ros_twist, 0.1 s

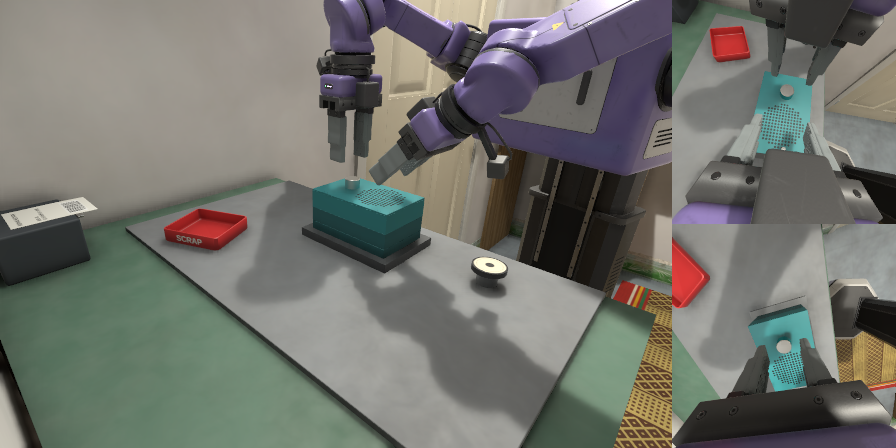R 509 -101 160, 0 0 -100, -98 -18 0, 44. L 486 -9 150, 20 -68 -71, -96 -27 -1, 60. Base. Camera 866 448 325, -47 -78 -42, -86 51 2

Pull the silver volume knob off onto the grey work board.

right_twist: {linear: {x: 0.001, y: 0.014, z: -0.007}, angular: {x: 0.00, y: -0.05, z: 0.14}}
right_gripper: {position: 0.044}
left_twist: {linear: {x: 0.000, y: 0.000, z: 0.000}, angular: {x: 0.00, y: 0.00, z: 0.00}}
left_gripper: {position: 0.060}
cmd_vel: {linear: {x: 0.000, y: 0.000}, angular: {z: 0.00}}
